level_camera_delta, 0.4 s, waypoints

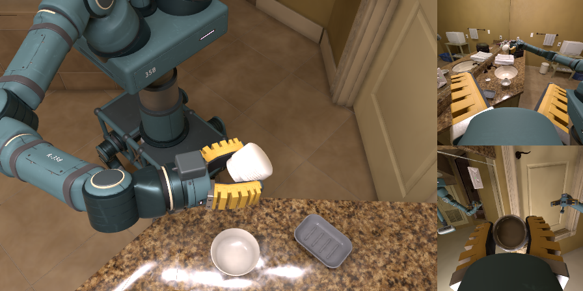R 48 508 307, 95 10 31, -31 1 95, 49. L 307 420 740, -55 7 -83, -83 11 55, 87. Camera 890, 1 82 57, 100 -2 0

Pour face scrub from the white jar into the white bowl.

R500714499502500499491 L500501500500500500501
